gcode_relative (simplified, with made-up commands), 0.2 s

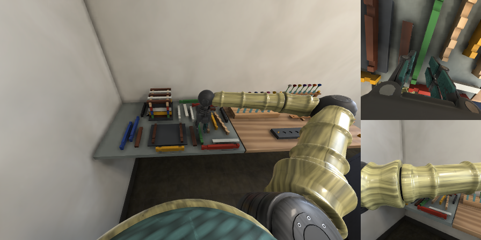R 561 -402 63, 1 0 -100, -41 -91 0, 35. Base. Head -26 41. Camera 126 -38 621, 68 -33 -66, -44 -90 0

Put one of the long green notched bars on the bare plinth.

G91 G1 X3.2 Y-1.0 Z-1.5
